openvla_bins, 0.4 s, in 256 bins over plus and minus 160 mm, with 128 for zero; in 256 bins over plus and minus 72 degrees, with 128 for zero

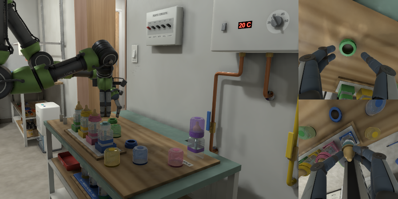R -173 48 934, -1 98 17, 21 17 -96, 21, tips 0 -19 145, 12 19 147, -12 20 146. L -211 82 1366, -2 98 18, 76 13 -64, 63, tips 0 40 145, 12 -39 146, -12 -39 147. Base. Camera 400, 2 -98 -18

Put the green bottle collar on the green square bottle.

127 133 130 127 128 130 14 128 128 128 128 128 128 128 128 128 128 138 131 128 128 128 128 128 128 128 128 128 128 128 128 128 128 128 128
